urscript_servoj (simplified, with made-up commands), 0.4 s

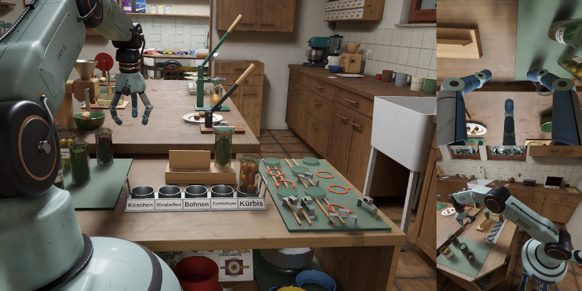R joints 98 54 54 9 66 -71, -103 -690 189, -1 -12 -99, 87 -50 5, 69, tips 0 -43 147, 37 22 146, -37 21 146. Torso joints 268. Base. Camera -261 451 465, -10 -95 -30, -100 9 3
servoj([1.7071, 0.9491, 0.9416, 0.1640, 1.1567, -1.2322])
rq_move(130)
set_thumb([0.000, -0.043, 0.147])
set_index([0.037, 0.022, 0.146])
set_middle([-0.037, 0.021, 0.146])
set_torso([0.268])
set_base([0.000, 0.000, 0.0000])

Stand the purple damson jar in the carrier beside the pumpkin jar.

servoj([1.5760, 1.1323, 0.5762, 0.1498, 1.2784, -1.0781])
rq_move(129)
set_base([0.000, 0.000, 0.0002])
